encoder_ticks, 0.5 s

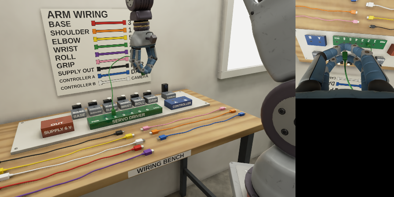R joints 44 24 94 -4 60 -88, 689 -407 219, -2 -7 -100, 70 71 -6, 0, tips 18 -5 145, 18 5 145, -18 13 146, -18 -12 146. Torso joints 380. Camera 481 345 376, 24 -91 -34, -97 -24 -4
2552,2320,3119,2004,2731,1047,0,18,-5,145,18,5,145,-18,13,146,-18,-12,146,380

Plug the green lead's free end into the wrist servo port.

2536,2400,3030,2007,2556,1132,0,18,21,127,18,-32,117,-18,-29,118,-18,28,118,380
